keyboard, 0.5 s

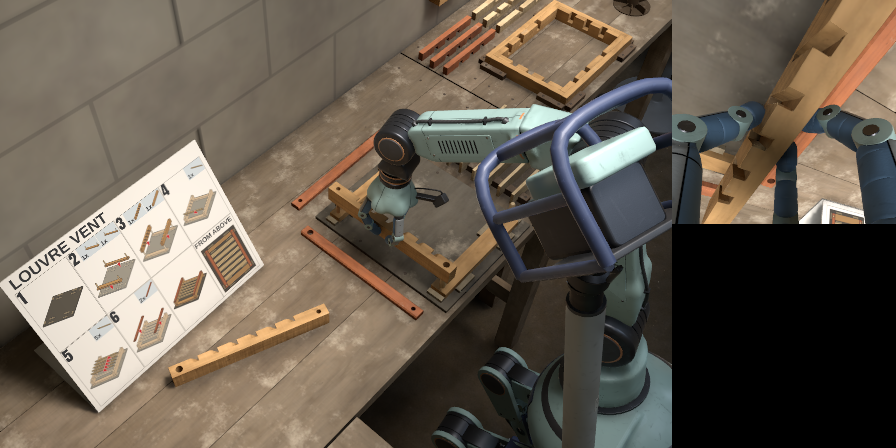R 101 1176 917, -4 100 -3, -68 -5 -73, 26, tips 0 -25 147, 15 11 145, -16 12 144. Base. Camera 1260, 0 78 62, 100 0 0

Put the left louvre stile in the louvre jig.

> f36 x15
